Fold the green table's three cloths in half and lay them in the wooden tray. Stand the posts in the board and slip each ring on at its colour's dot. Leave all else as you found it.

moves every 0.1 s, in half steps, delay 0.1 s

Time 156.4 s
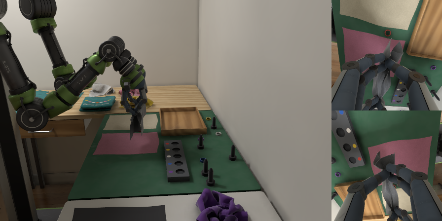C519 R470588504504600500400504505000t500497643i512508645m488509645e382582484 L468588537504600500599496514000t500504645i512489644m488493647e385578571

R562498578501500492500 L563498579501500492500
R562498576501500492500 L562498578501498492500
R562498576501500492500 L562498578501498492500
R564496577501500492500 L562498578501500492500
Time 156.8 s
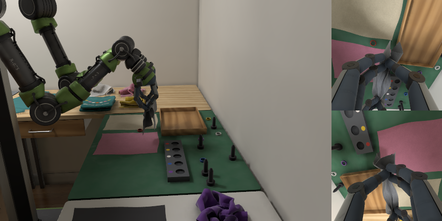C519 R480588517508600500400508506000t500497643i512508645m488509645e390579490 L479588550508600500599492514000t500504645i512489644m488493647e388578574

R562498576501500492500 L562498578501500492500
R564498573 L564498575501500492500
R561500570501500494500 L563500571
R562502563501500494500 L562504563501500494500
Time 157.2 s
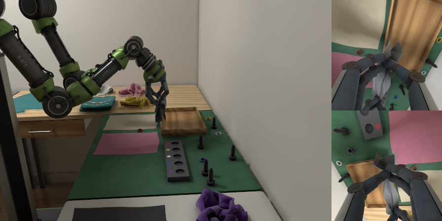C519 R491588529512599500401512505000t500497643i512507645m488509645e399574496 L490588562512599501598488514000t500504645i512489644m488493647e393576578

R561504557501500492500 L561506557501500492500
R562508549501500492500 L560508550
R561510541 L561510543501500492500
R560512535501500494500 L560510537
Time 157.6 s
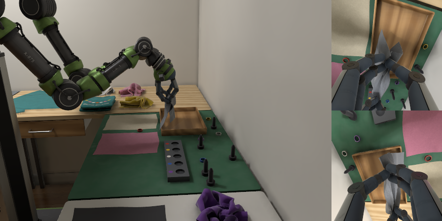C519 R503589540515599500401515506000t500498643i512507645m488509645e408568503 L502589573515599501598485514000t500504645i512489644m488493647e399574581

R559512531501500494500 L562514533499500494500
R559514529501500494500 L561514531499500494500
R559514529501500494500 L559514529501500494500
R557514528501500494500 L557512526501500494500
